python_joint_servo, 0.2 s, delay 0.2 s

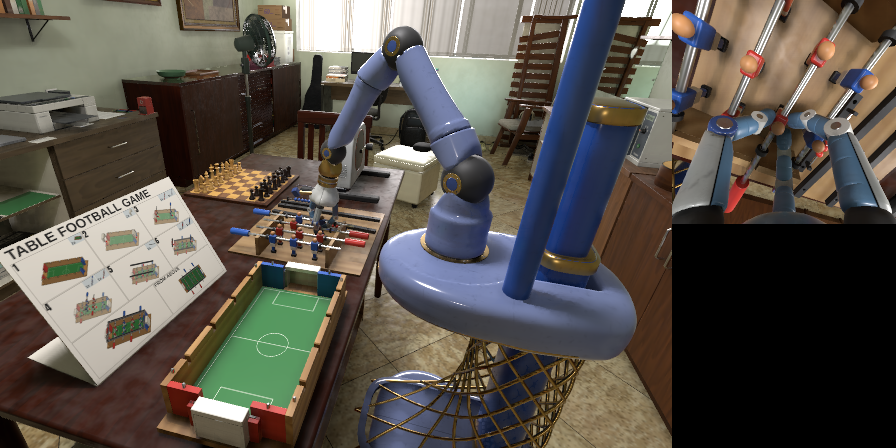R joints 38 36 14 119 -10 18 72, 459 -171 69, 17 1 -99, 0 -100 -1, 14, tips 0 -19 146, 10 7 143, -12 7 144. Torso joints 538. Base. Camera 131 840 620, 23 -86 -45, -96 -27 3
arm.servo_j([0.656, 0.629, 0.239, 2.076, -0.172, 0.312, 1.262])
arm.gripper.move(0.014)
arm.move_thumb(0.000, -0.019, 0.146)
arm.move_index(0.010, 0.007, 0.143)
arm.move_middle(-0.012, 0.007, 0.144)
torso.move(0.538)
base.move(0.000, 0.000, 0.000)

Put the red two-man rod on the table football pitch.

arm.servo_j([0.667, 0.592, 0.253, 2.080, -0.161, 0.345, 1.255])
arm.gripper.move(0.000)
arm.move_thumb(0.000, 0.001, 0.135)
arm.move_index(-0.008, -0.005, 0.131)
arm.move_middle(0.007, -0.004, 0.131)
